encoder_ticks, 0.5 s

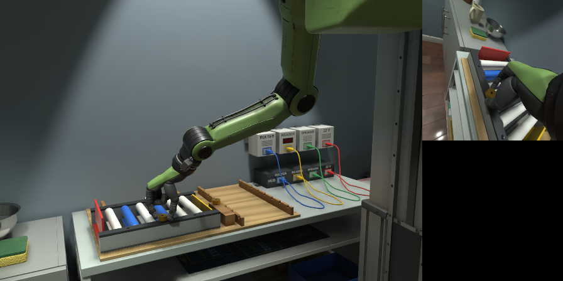R joints -21 31 94 -45 52, 348 -392 78, 0 0 -100, 83 -55 0, 16, tips 16 26 124, 15 69 125, 7 45 69, -10 42 61. Torso joints 925. Base. Camera 438 504 437, -24 -95 -18, -97 25 -3
1804,2396,3119,1537,2638,16,16,26,124,15,69,125,7,45,69,-10,42,61,925,0,0,2048

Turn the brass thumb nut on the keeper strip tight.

1805,2395,3119,1537,2638,0,3,39,123,29,56,124,7,45,68,-10,42,61,925,0,0,2048
